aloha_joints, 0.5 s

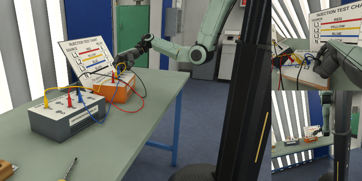R joints 51 8 95 53 -85 -8, 529 -211 113, 24 69 -68, 93 -37 -4, 0, tips 22 46 127, 25 69 131, 8 54 76, -14 52 67. Torso joints 754. Base. Camera 584 905 400, -11 -93 -34, -99 12 0
[0.886, 0.137, 1.659, 0.917, -1.483, -0.140, 0.00, 0.022, 0.046, 0.127, 0.025, 0.069, 0.131, 0.008, 0.054, 0.076, -0.014, 0.052, 0.067, 0.754, 0.000, 0.000, 0.000]

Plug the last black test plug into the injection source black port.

[0.887, 0.139, 1.681, 0.926, -1.503, -0.117, 0.00, 0.025, 0.065, 0.116, 0.029, 0.048, 0.117, 0.008, 0.053, 0.076, -0.014, 0.051, 0.067, 0.754, 0.000, 0.000, 0.000]
